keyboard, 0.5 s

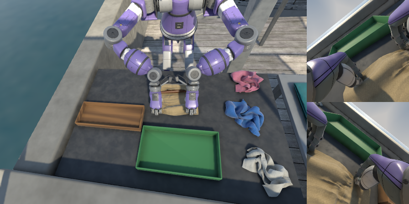R -53 833 454, 0 100 -3, -7 -3 -100, 0, tips 16 48 120, 21 55 125, 4 54 124, -12 52 122. L 113 830 444, 0 100 -3, 7 3 100, 0, tips 15 -40 125, 21 -56 126, 4 -54 125, -12 -54 122. Base. Camera 1647, -9 85 52, 99 11 0

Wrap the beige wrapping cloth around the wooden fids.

L> d1 r13 w2 z12 thumb 0 7 0 index 0 -8 -1 middle 1 -9 -1 ring 0 -12 0
